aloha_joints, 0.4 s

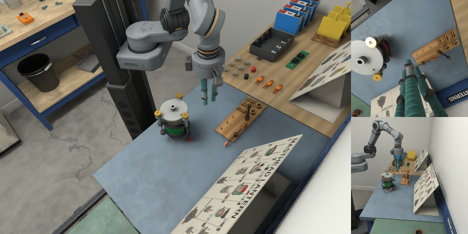R joints -12 69 23 93 -22 75 120, 409 -281 1035, -1 0 -100, 32 95 -1, 23. Torso joints 775. Base. Camera 512 -845 1667, -25 57 -78, 96 25 -12
[-0.204, 1.210, 0.405, 1.627, -0.380, 1.311, 2.101, 0.18, 0.775, 0.000, 0.000, 0.000]

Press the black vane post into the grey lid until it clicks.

[-0.271, 1.038, 0.532, 1.481, -0.377, 1.332, 2.337, 0.18, 0.775, 0.000, 0.000, 0.000]
